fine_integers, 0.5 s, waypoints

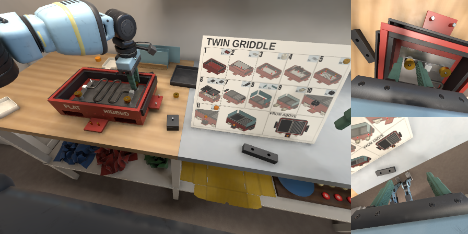R 426 -346 196, 1 0 -100, -25 -97 0, 80. L 640 259 78, 1 2 -100, -100 -4 -1, 33. Base. Head 10 50. Camera 198 13 433, 63 11 -77, 17 -98 0
42618,-34551,19552,-31154,3935,-91,8021,64037,25895,7799,-22548,21577,12,3306,0,0,0,1750,8756

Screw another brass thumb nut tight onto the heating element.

42618,-34548,19507,-31157,3933,-79,8021,64077,25933,7753,-15972,26860,22,2006,5,14,1,1743,8758
